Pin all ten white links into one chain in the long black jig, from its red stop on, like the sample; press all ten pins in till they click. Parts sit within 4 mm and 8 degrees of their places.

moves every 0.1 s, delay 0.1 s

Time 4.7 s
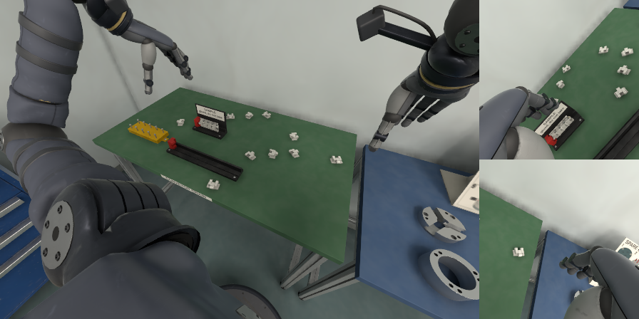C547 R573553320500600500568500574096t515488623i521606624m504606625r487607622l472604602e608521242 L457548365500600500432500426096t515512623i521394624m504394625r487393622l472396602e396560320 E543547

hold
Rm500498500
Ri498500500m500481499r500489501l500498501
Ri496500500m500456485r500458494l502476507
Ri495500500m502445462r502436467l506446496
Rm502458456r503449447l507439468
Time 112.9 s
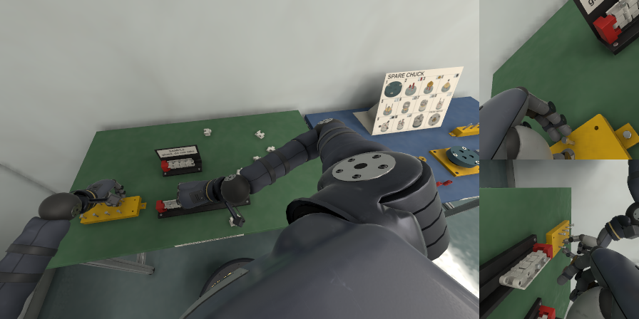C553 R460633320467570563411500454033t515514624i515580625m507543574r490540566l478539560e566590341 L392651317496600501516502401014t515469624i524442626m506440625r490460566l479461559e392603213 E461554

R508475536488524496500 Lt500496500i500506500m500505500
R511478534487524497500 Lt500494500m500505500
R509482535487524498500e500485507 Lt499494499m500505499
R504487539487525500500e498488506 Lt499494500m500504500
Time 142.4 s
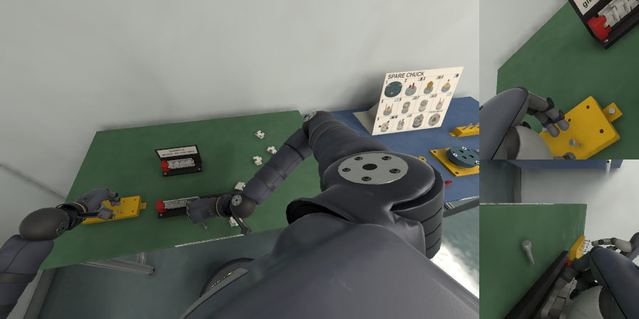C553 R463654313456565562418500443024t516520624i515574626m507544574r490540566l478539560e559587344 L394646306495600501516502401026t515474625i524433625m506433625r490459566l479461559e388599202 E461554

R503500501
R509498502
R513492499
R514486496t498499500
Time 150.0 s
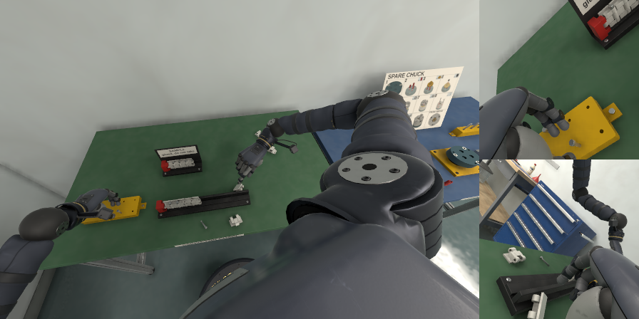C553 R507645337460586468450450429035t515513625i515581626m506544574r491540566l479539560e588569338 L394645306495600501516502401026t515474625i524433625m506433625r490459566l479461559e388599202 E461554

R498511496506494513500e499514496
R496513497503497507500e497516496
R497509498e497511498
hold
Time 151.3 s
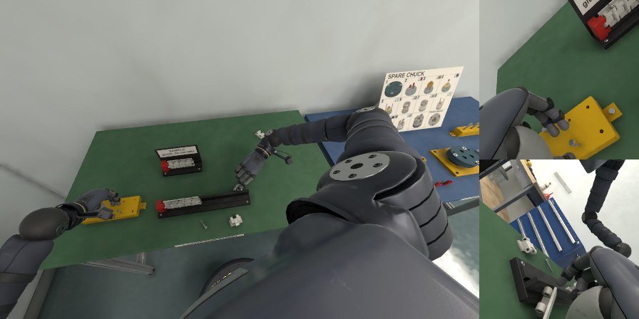C553 R503653334445578471469448420028t515517625i515577625m506544574r490540566l479539560e585579336 L394645306495600501516502401026t515474625i524433625m506433625r490459566l479461559e388599202 E461554

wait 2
Rt501498500
hold
Rt501503500i500496500
R499501499t501504500i500495500
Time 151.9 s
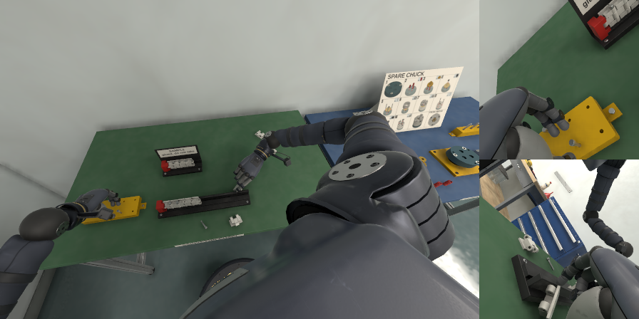C553 R502655333445578471469448420030t514516624i515579625m506544575r490540566l479539560e585581336 L394646306495600501516502401026t515474625i524433625m506433625r490459566l479461559e388599202 E461554

R499502499i500495500
Rt501499500i500495500
Rt501502500i500497500m500500499l500501500
Rt501506499i501493499m500500497r500501498l500501498
Rt502511498i502489498r500500497l501500497
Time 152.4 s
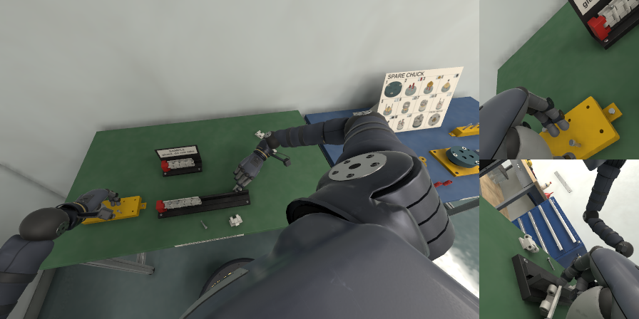C553 R502655333445578471469448420026t514518624i515575625m506544575r490540566l479539560e584581336 L394646306495600501516502401026t515474625i524433625m506433625r490459566l479461559e388599202 E461554

R500498500m500500497l501500497e503503497
R500493500t501511499i501488498m500500497r500500497l501501497e505501496
R500486499m500500497r500500497l501501497e508497496
R500483499m500500497e509495496
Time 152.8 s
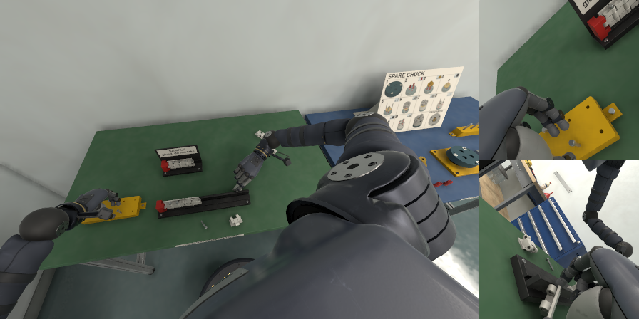C553 R502654333445578471469448420024t515520624i516574625m506544571r490540563l479540556e586581335 L394645306496600501516502401026t515474625i524433625m506433625r490459566l479461559e388599202 E461554

R500488499m500500497r500501497l500500498
R500495500t501508499i501493499m500500497l500500498
Rt500505499i501496500m500500497r500501498
Rm500501498r500501499l500501499
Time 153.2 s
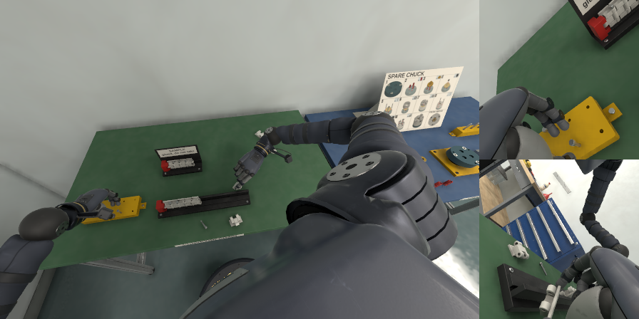C553 R502649333445578471469448420024t515520624i515574625m506544567r490541559l479540553e588580334 L394645306495600501516502401026t515474625i524433625m506433625r490459566l479461559e388599202 E461554

Rm500501500l500501500
Rm500500501r500501500l500500501
R500495500500500498500
R499487502500500495500i500494499r500500501
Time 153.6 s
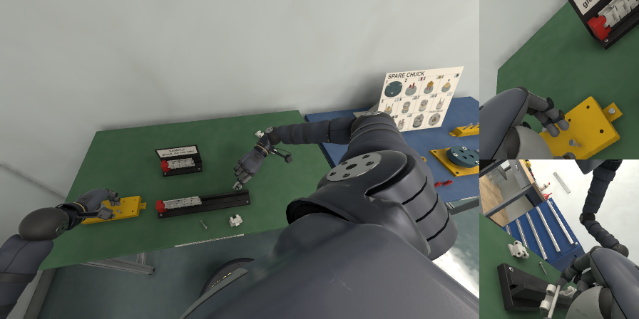C553 R502649333445578471469448420025t515520624i515575626m506545566r490542558l478541553e588580334 L394645306495600501516502401026t515474625i524433625m506433625r490459566l479461559e388599202 E461554

R497486505500499489500t500506499i500493499
R495491509501498480500t501508499i501492499m500500499r500500499l500501499
R493497511501497474500t500509499i501491499m500501498r500501498l500501498
R492500513501497472500t500508499i501492499
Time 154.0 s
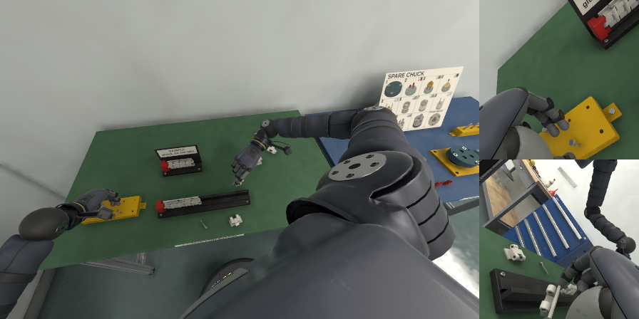C553 R502645335459587470462455419025t515520624i515574625m506544566r490542559l478541553e586577337 L394645306495600501516502401026t515474625i524433625m506433625r490459566l479461559e388599202 E461554

R492502514501497471500t500504499i500495499
R492503513500497471500t500506499i500494499m500500501l501500501
R492503512500497471500t501507499i501493499e458502516
R492503513500497470500t501509499i501492499m500499500l501500500e453501515
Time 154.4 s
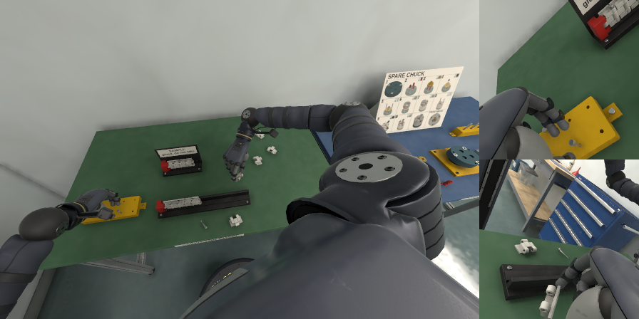C553 R500646341500595470451474417025t514519624i515574625m506545564r490542557l478541552e573579343 L394645306495600501516502401026t515474625i524433625m506433625r490459566l479461559e388599202 E461554

R493505513500497472500t501510499i501491499m500500498l500500499e452502512
R494507511500497475500t501511498i501490498r499501499
R495511508500498481500t501511498i501489498
R497515504500499489500
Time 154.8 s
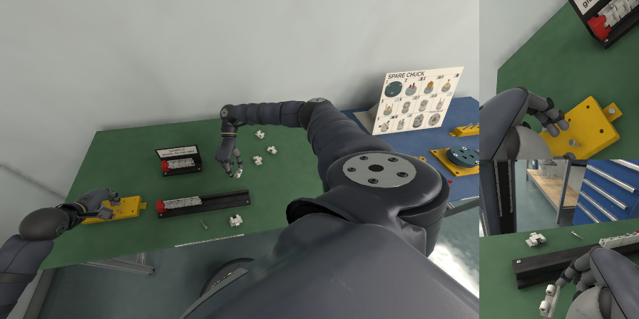C553 R499648346539587470448494415025t515520624i515574625m506545563r490543557l478541552e553580348 L394645306495600501516502401026t515474625i524433625m506433625r490459566l479461559e388599202 E461554

R500513500500499495500t500509498i501491498r500500499
Rt500506499i501494499
R500502500t500504499i500496499m500500501r500499501l501500501
R500500500t501505500i501495500m500499502r500499502
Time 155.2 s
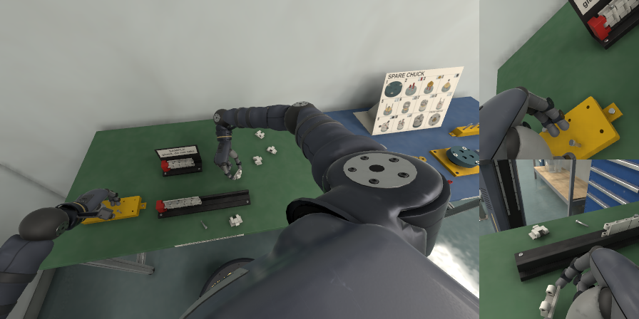C553 R498652347549582470448500414025t514519624i515574625m506545563r490543556l478541551e545583348 L394645306495600501516502401026t515474625i524433625m506433625r490459566l479461559e388599202 E461554

Rt501507499i501494499
R500501500t501509499i501492499r500501500
R500503500t501510498i501490498m500501499r500501499l500500499
R500504500t501511498i501489498m500501498r500501498
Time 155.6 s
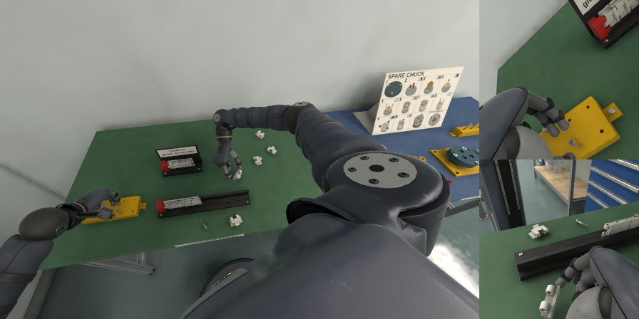C553 R498652347549582471449500414025t515519624i516574625m506544565r490542558l479541553e545583348 L394645306495600501516502401026t515474625i524433625m506433625r490459566l479461559e388599202 E461554

R500504500
R499504500t501511498
R496504502
R495504503
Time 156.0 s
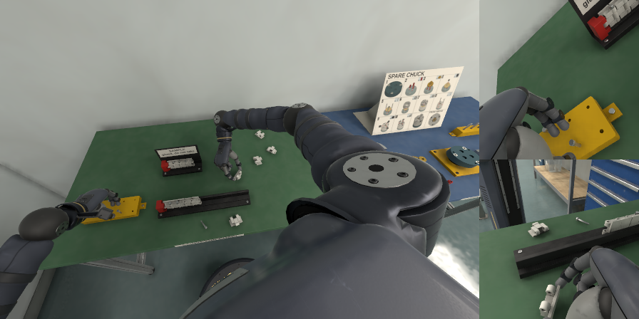C553 R498654347549582471448500414025t515520624i515574625m506545563r490543556l478541551e545584347 L394645306495600501516502401026t515474625i524433625m506433625r490459566l479461559e388599202 E461554

R495505503
R495505502
R496505502
R497504502
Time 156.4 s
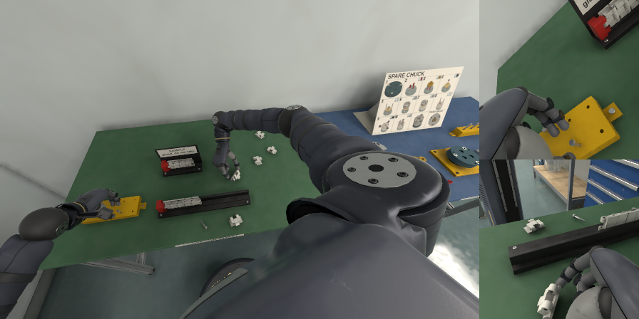C553 R496656349549582470448500414024t515520624i516574625m506545563r490543556l478541551e541585347 L394645306495600501516502401026t515474625i524433625m506433625r490459566l479461559e388599202 E461554

hold
hold
hold
R501499500t500506499i500495499
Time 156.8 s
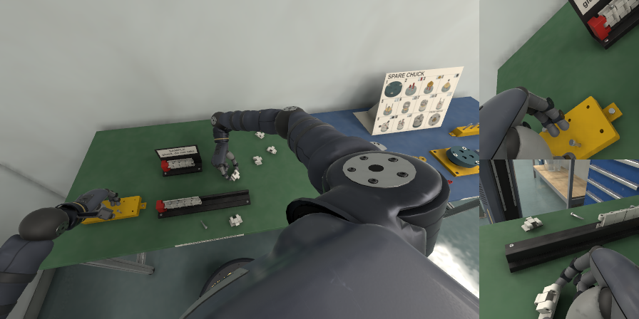C553 R495657349549582470449500414024t515520624i516574625m506545563r490543556l478541551e539585346 L394645306495600501516502401026t515474625i524433625m506433625r490459566l479461559e388599202 E461554

Rt500499500i500499500
R500499500t500498500i500501500
R499499500t500497500i500502500
R498495501t500497500i500504500
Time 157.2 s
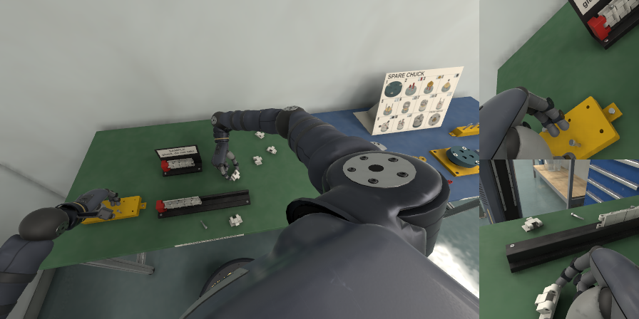C553 R495657349549582471449500414027t515518624i515575625m506545563r490543556l478541551e539585347 L394645306495600501516502401026t515474625i524433625m506433625r490459566l479461559e388599202 E461554

R495489502t500492500i500508500m500499503r500499502l500499502
R493479504m500499506r500500504l500499504
R492470504i500505500r500499504l500499503
R495462504m500500506l501498503e506482507
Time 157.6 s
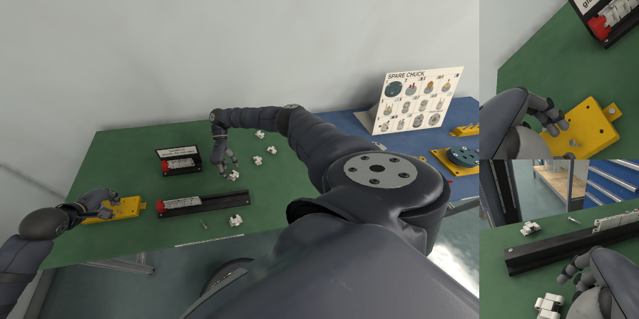C553 R493652350549582471449500414036t515512624i515582625m506544566r490542558l478540553e539583347 L394645306495600501516502401026t515474625i524433625m506433625r490459566l479461559e388599202 E461554

R498461502m500500505r500497504l501498503e509481507
R500475501m500500504r500498504
R500492500m500500503r500499505
Rr500500502l500500501
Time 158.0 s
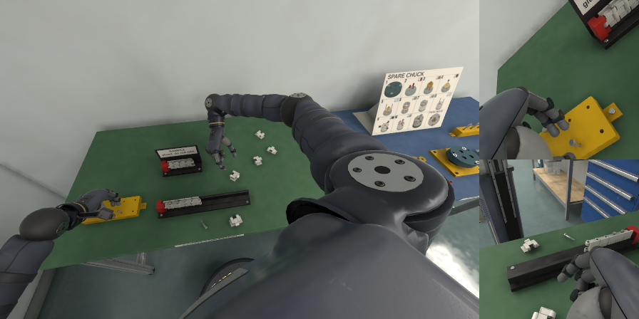C553 R492638351548583471449500414039t515509624i515584625m506544573r490540563l479538557e542577350 L394646306495600501516502401026t515474625i524433625m506433625r490459566l479461559e388599202 E461554

R499500500r500500502l500500501
hold
Rl501501501
L500500499
R501500500l500501501 L499500499 B500500498
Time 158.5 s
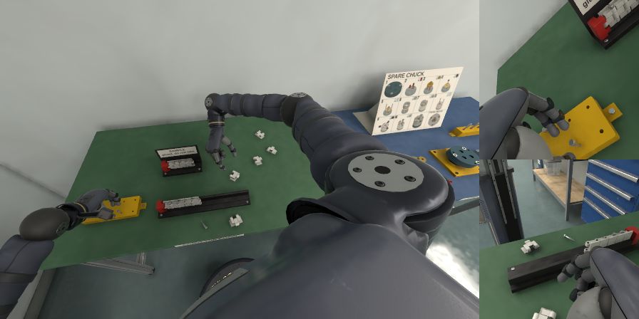C553 R492638351549582471449500414039t515509624i515584625m506544574r490540566l479539559e542577350 L394646306495600501516502401026t515474625i524433625m506433625r490459566l479461559e388599202 E461554

R502500500 L498500499 B499500496
R504500500500501500500 L497500499500499500500 B498500493
R505500500 L497499498 B498500491
R506500500500501500500 L496499497500499500500 B497500489
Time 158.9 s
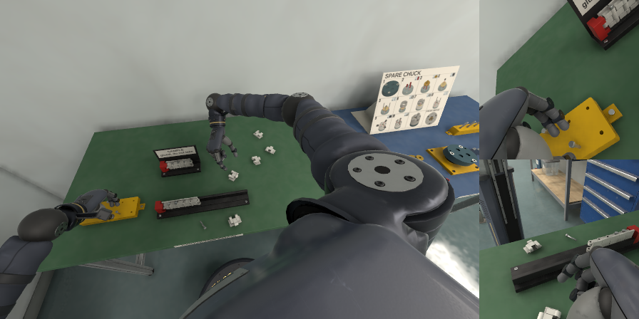C553 R493638351548582470448500415039t515509624i515584625m506544574r490540566l478539560e543577350 L393646306496600501517502401026t515474625i524433625m506433625r490459566l479461559e388599201 E461554

R505500501500501500500 L494500496500498500500 B497500487
R504500501500502500500 L492500495500498500500 B497500485
R503500500 L491500493500498500500 B496500484
R503500500 L489500492500497500500 B495500483
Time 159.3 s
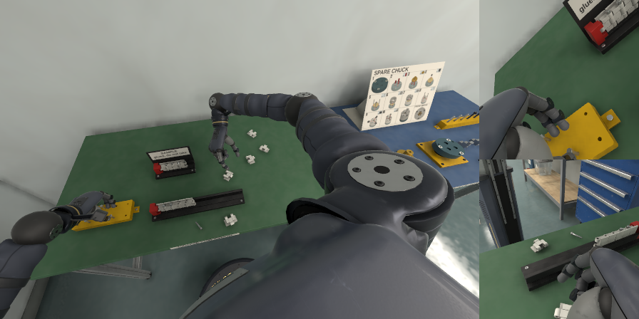C553 R495638352548582469446500416039t515509624i515584625m506544574r490540566l478539560e544577350 L390646304496600501519502402026t515474625i524433625m506433625r490459566l479461559e388598199 E461554

R504499500 L489500490500497500500 B495500481
R504499500500501500500 L488499489500497500500 B495500479
R504500501 L487500489500496500500 B495500478
R503500501 L487500488500496500500 B495500477
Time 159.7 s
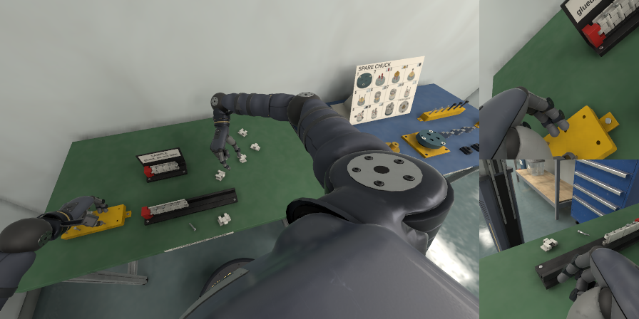C553 R496638352547582469445500416039t515509624i515584625m506544574r490540566l478539560e545577351 L385646300496600501524502403026t515474625i524433625m506433625r490459566l479461559e387597195 E461554

R502500500 L486500486500496500500 B494500477
L486500485500496500500 B494500477
R501500499 L486499484500495500500 B494500476
R502500500500501500500 L486500483500495500500 B494500475
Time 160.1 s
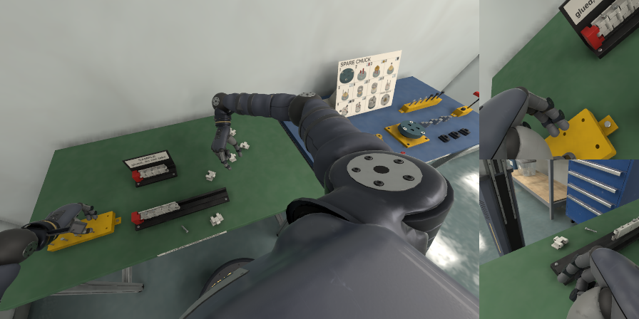C553 R497638352547582469445500416039t515509624i515584625m506544574r490540566l478539560e546577351 L379646294496600501530502405026t515474625i524433625m506433625r490459566l479461559e386595190 E461554

L486501483500495500500 B494500476
L486500483500495500500 B494500476
L486499482500496500500 B494500477
R499499500 L486500482500496500500 B495500477
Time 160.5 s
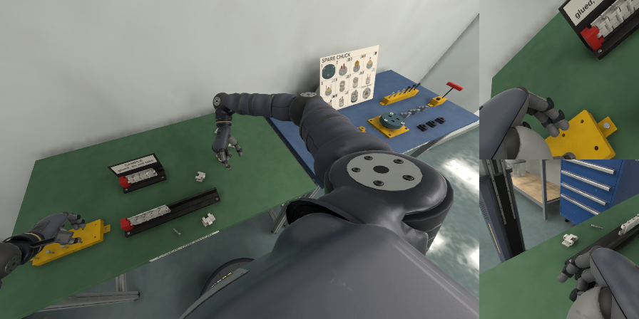C553 R497638352547582468445500417039t515509624i515584625m506544574r490540566l478539560e547577350 L373646286496600500537502407026t515474625i524433625m506433625r490459566l479461559e386592183 E461554

L487500482500495500500 B495500478
R498500500500499500500 L488500483500495500500 B495500479
R498500499 L489500483499496500500 B495500480
R498500499 L490500482499496500500 B495500482
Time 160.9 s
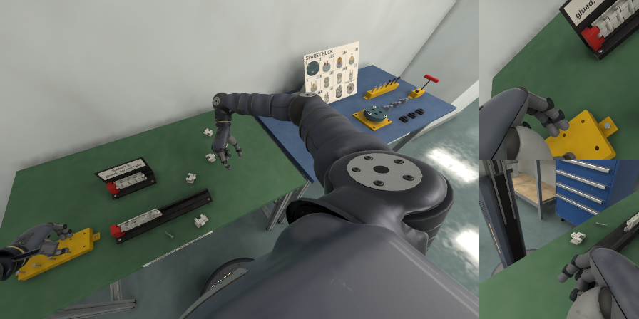C553 R497638352547582469445500416039t515509624i515584625m506544574r490540566l478539560e547577350 L368646279496600500543502410026t515474625i524433625m506433625r490459566l479461559e386588177 E461554

R497500500 L490500483500496500500 B496500483
R496500500500499500500 L491500484500496500500 B497500485
R496500500 L492500486500497500500 B497500487
R496500499500499500500 L493500487500497500500 B497500489
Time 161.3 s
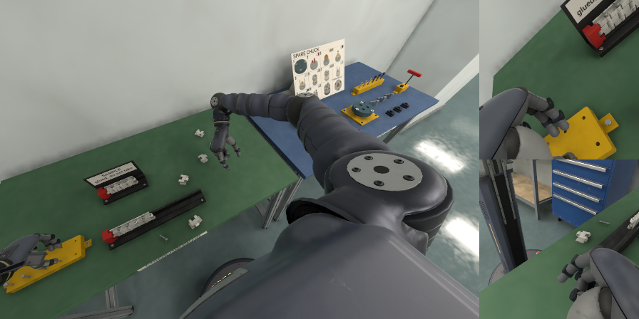C553 R495638352548582469446500416039t515509624i515584625m506544574r490540566l478539560e545577350 L363646272496600499548502413026t515474625i524433625m506433625r490459566l479461559e386584172 E461554

R497500499 L494500488 B497500491
R497499499500499500500 L496500490500498500500 B498500493
R496500499 L497500491500498500500 B499500495
R495500499500499500500 L497500493500498500500 B499500497
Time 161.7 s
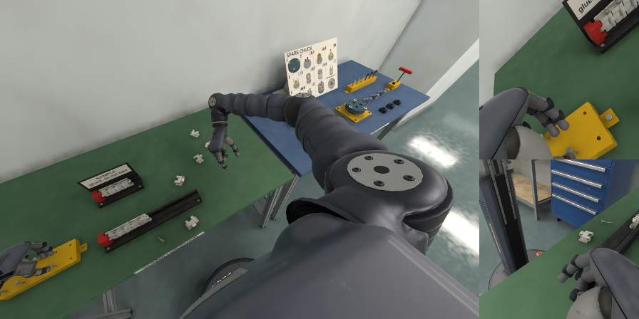C553 R494638352548582470447500415039t515509624i515584625m506544574r490540566l478539560e544577350 L361646267496600499551502414026t515474625i524433625m506433625r490459566l479461559e386581168 E461554

R495501500 L497500494
R496500500500499500500 L499500495500499500500
R497500499 L500500496
hold
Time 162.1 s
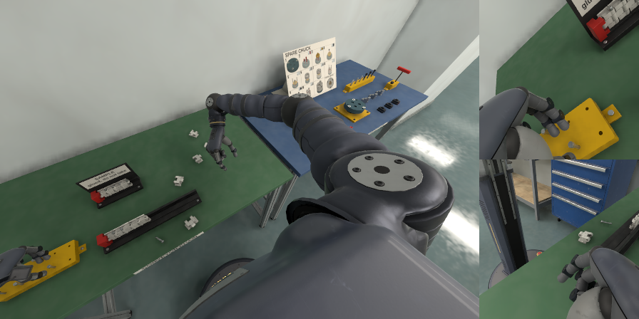C553 R492638351548582470448499415039t515509624i515584625m506544574r490540566l478539560e543578350 L361646264496600499553502415026t515474625i524433625m506433625r490459566l479461559e386579166 E461554

hold
R500500500 L500500500
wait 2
E505500
E526500
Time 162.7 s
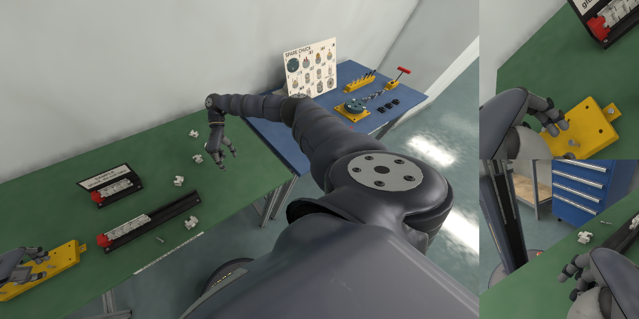C553 R492638351548582470448499415039t515509624i515584625m506544574r490540566l478539560e542578350 L360646264496600499553502415026t515474625i524433625m506433625r490459566l479461559e386579166 E461554

E557500
E591500
E615500
E625500
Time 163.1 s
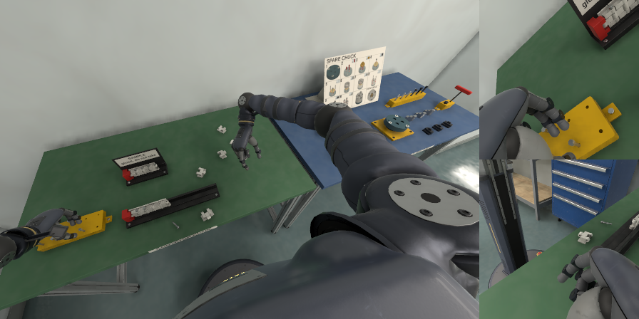C553 R522638350539582459428499430039t515509624i515584625m506544574r490540566l478539560e570578336 L373646299496600500530502405026t515474625i524433625m506433625r490459566l479461559e373579197 E476554

E617500
E593500
E558500
hold
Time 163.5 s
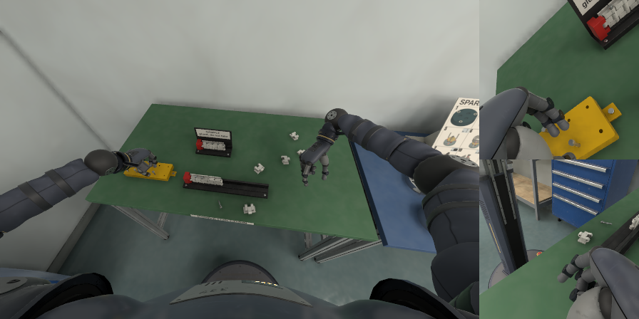C553 R573638328516582445404499471039t515509624i515584625m506544574r490540566l478539560e610578293 L417646350496600502483502401026t515474625i524433625m506433625r490459566l479461559e371579260 E503554

hold
hold
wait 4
Lt500504501i500494502m500503498
Lt500515502i498482503m499516486
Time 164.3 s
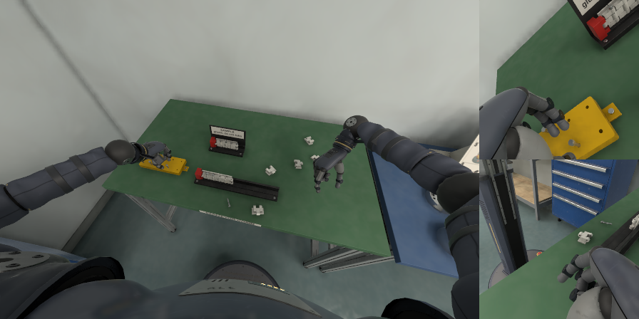C553 R579638323513582445403499477039t515509624i515584625m506544574r490540566l478539560e613578286 L425646356496600503477502403026t515474625i524433625m506433625r490459566l479461559e373579268 E507554

Lt500528500i497470500m499524467
Lt500532498i493470497m500519457
Lt500524497i494479496m501507466
Li495490497m501501485
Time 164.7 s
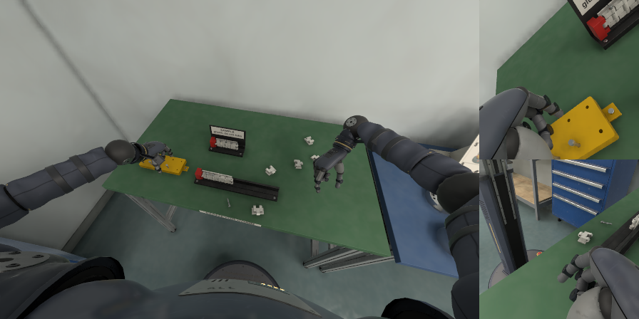C553 R579638323513582445403499477039t515509624i515584625m506544574r490540566l478539560e613578286 L425646356496600503477502403054t515499626i520404627m505457593r490459566l479461559e373579268 E507554

Lm500500495
Lm500500497
L500498500t500492501i499504501
L501489499499502501500t500485501i499511502
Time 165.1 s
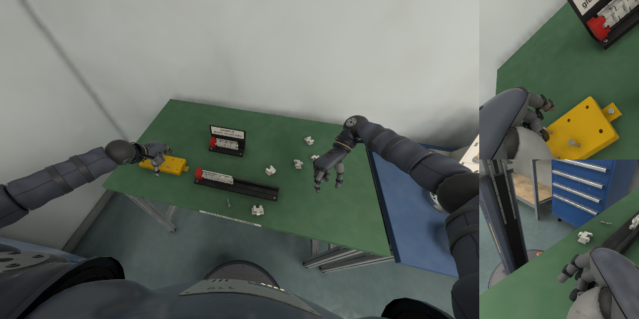C553 R579638323513582445403499477039t515509624i515584625m506544574r490540566l478539560e613578286 L425646356496600503477502403071t515511623i516394624m506457576r490459566l479461559e373579268 E507554

L505481497497505502500t500485498i499511501
L521484490495510503500t500489494i500513496
L537493482493515505500t501489487i501511492
L543502478492519506500t501490485i501513483
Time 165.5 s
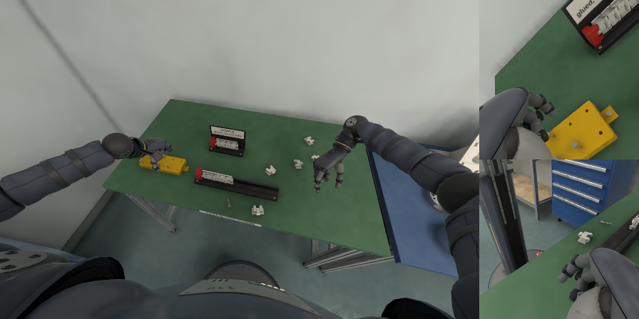C553 R579638323513582445403500477039t515509624i515584625m506544574r490540566l478539560e614578286 L429640354494600499469497405047t515495622i515408625m506457574r490459566l479461559e373577270 E507554

L541506479492522506500t501488488i501511486
L536507482492525506500t501488494i501510491
L530505485492527506500t501490498i501510498
L525504487493528506500t501491499i501511499
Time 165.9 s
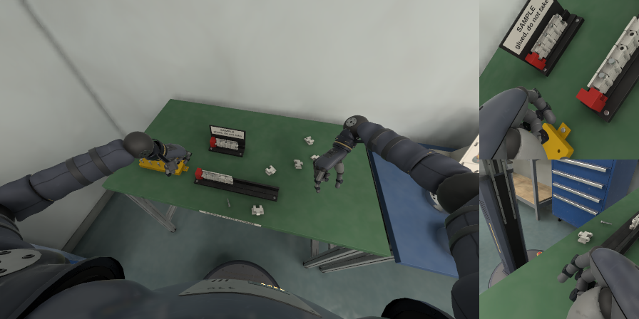C553 R579638323513582445403499477039t515509624i515584625m506544574r490540566l478539560e613578286 L445642344483598492442483421025t516480607i516424608m506457574r490459566l479461559e379584277 E507554

L523504487494528506500t500501499i500501499m500500499r500500499
L521503488495528506500t500504500i501503500m500499500r500501500
L520502489495528506500t500498500i500503500
L518502490496529505500t500502500r499500500
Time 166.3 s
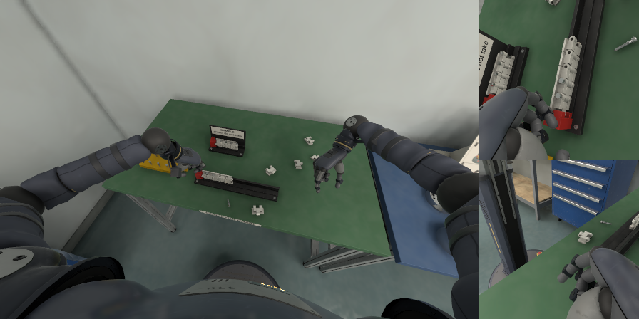C553 R579638323513582445403500477039t515509624i515584625m506544574r490540566l478539560e613578286 L455643339470595493417470453018t517476606i517431607m506457574r490460566l479461559e385587285 E507554

L517503490496529505500t500498500i500502500
L516503491497529505500
L516502491497529505500t500496499i500503499m500500498r500500499l500500499
L515502490497529505500t500497500i500501500m500501500r501500500l500500501
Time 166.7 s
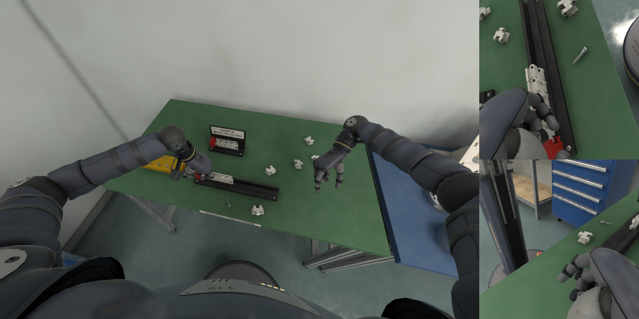C553 R579638323513582445403500477039t515509624i515584625m506544574r490540566l478539560e613578286 L462644335461592503408461494015t517475607i517435608m506456574r490460566l479461559e392590292 E507554

L514503491498529505500t500498499i500502499m500501500l500500499
L513503491498529505500t501498500i500499500m500500502r500500501l500500501
L513503491498529505500
L512503491498529505500
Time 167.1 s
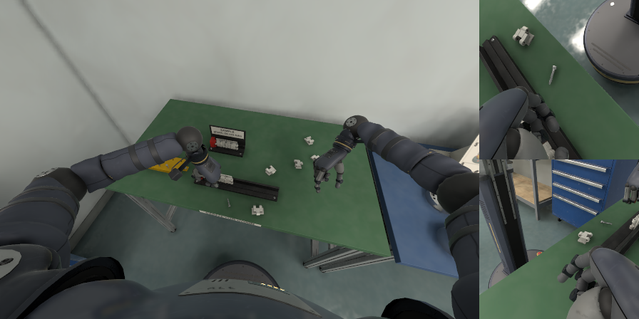C553 R579638323513582445403500477039t515509624i515584625m506544574r490540566l478539560e613578286 L468646332458589517417455534011t517472606i518436607m506457574r490460566l478461559e400591299 E507554

L511503492498529505500
L511503493498529505500
L511503492498529506500
L510503492498528507500
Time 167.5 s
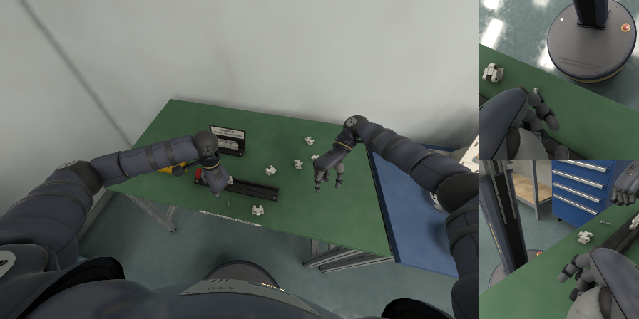C553 R579638323513582445403500477039t515509624i515584625m506544574r490540566l478539560e613578286 L473647329463587532443451566010t518471606i518435607m506456575r490460566l478461560e407591304 E507554

L510503493498528507500
L510503493497528507500
L509503493497528508500
L508504493497528508500
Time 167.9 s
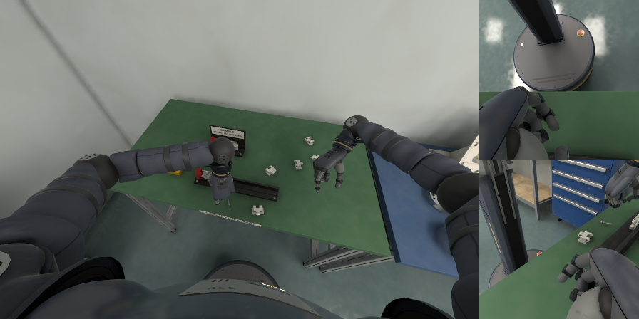C553 R579638323513582445403500477039t515509624i515584625m506544574r490540566l478539560e613578286 L478648326470585544481450584010t518471606i518435607m506456575r490460566l478461560e416591309 E507554

L509504494497528509500e522488515
L509503494497528510500e525481519
L509503494497527510500e528478519
L509504494496527511500e531478518
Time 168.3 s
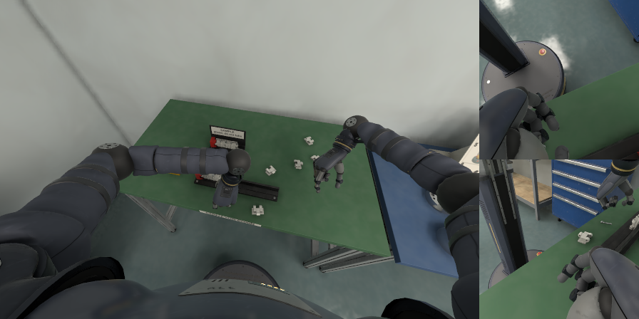C553 R579638323513582445403500477039t515509624i515584625m506544574r490540566l478539560e613578286 L482650324480583551525454585010t518471606i518435607m506456575r490460566l478461560e426587315 E507554

L509504495496527512500e535478516
L509504494496526513500e539480513
L509504494496525514500e539486508
L509505495496524515500
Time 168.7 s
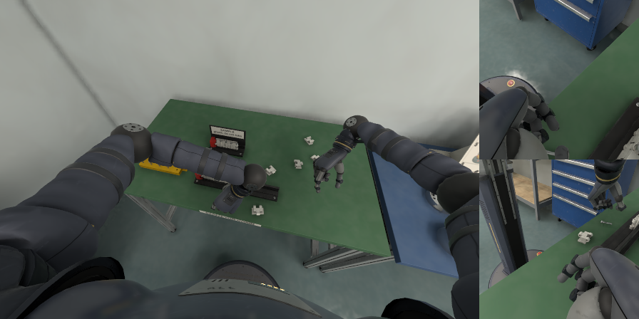C553 R579638323513582445403500477039t515509624i515584625m506544574r490540566l478539560e613578286 L486651321486583554564466569010t518471606i518435607m506456575r490460566l478461560e440577322 E507554

L509506495496523516500
L509507495496521516500
L507508495496518515500
L505509497497513511500
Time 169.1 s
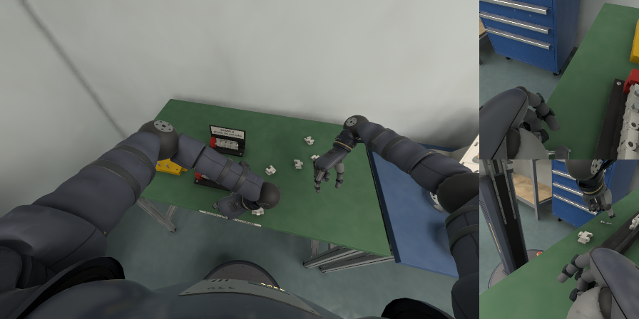C553 R579638323513582445403500477039t515509624i515584625m506544574r490540566l478539560e613578286 L490654319485583554589488544010t518471606i518435607m506456575r490460566l478461560e456577322 E507554

L502510499499508507500e511511494
L500507500500504503500e503509496
Le500504498
L500500500500500500500
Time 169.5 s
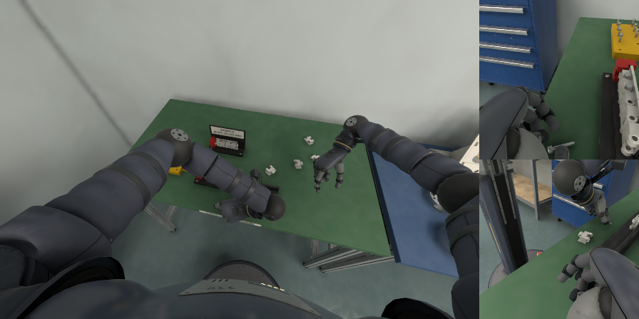C553 R579638323513582445403499477039t515509624i515584625m506544574r490540566l478539560e613578286 L491658319483583554595500531010t518471606i518435607m506456575r490460566l478461560e461581319 E507554

hold
L501500499
L501505498
L502510498e499512495
